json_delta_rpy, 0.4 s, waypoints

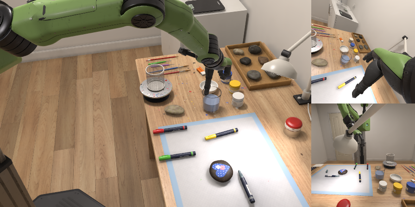R 523 -507 281, 0 0 -100, 100 0 0, 96, tips 15 -12 123, 24 105 124, 6 106 125, -10 40 71. Camera -302 -896 980, 59 47 -66, 58 -81 -5

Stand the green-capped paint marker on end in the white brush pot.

{"arm": {"position": {"x": -10.3, "y": 0.6, "z": -7.5}, "rotation": {"roll": 1.4, "pitch": -2.1, "yaw": -3.6}, "grip": 0.81, "thumb": {"thumb_x": 0.1, "thumb_y": 14.3, "thumb_z": 1.3}, "index": {"index_x": 0.0, "index_y": -16.0, "index_z": 0.9}, "middle": {"middle_x": 0.0, "middle_y": -13.2, "middle_z": 0.0}, "ring": {"ring_x": 0.0, "ring_y": 0.5, "ring_z": -4.5}}}
